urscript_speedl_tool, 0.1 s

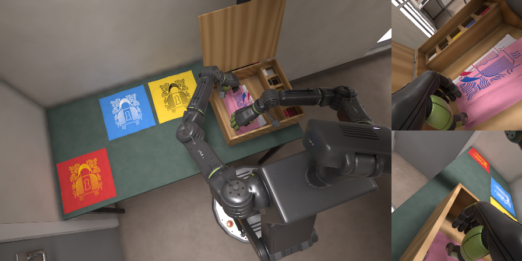R 185 1120 403, -1 100 1, -93 -1 -35, 30, tips 15 24 124, 21 69 125, 4 69 125, -12 69 122, -28 72 109. L 137 1120 591, -1 100 0, -95 -1 -32, 30, tips 15 -24 125, 21 -69 126, 4 -69 125, -13 -70 121, -28 -71 109. Base. Camera 1194, -3 95 32, 100 3 0

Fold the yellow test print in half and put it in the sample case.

speedl(in_tool([0.000, 0.002, -0.140, 0.00, 0.00, 0.00]), a=5) # right
rq_move(176) # right
set_thumb([0.000, 0.000, 0.000]) # right
set_index([0.000, 0.000, 0.000]) # right
set_middle([0.000, 0.000, 0.000]) # right
set_ring([0.000, 0.000, 0.000]) # right
set_little([0.000, 0.000, 0.000]) # right
speedl(in_tool([0.014, 0.013, -0.135, 0.00, 0.00, 0.00]), a=5) # left
rq_move(175) # left
set_thumb([0.000, 0.000, 0.000]) # left
set_index([0.000, 0.000, 0.000]) # left
set_middle([0.000, 0.000, 0.000]) # left
set_ring([0.000, 0.000, 0.000]) # left
set_little([0.000, 0.000, 0.000]) # left
set_base([0.000, 0.000, 0.00])
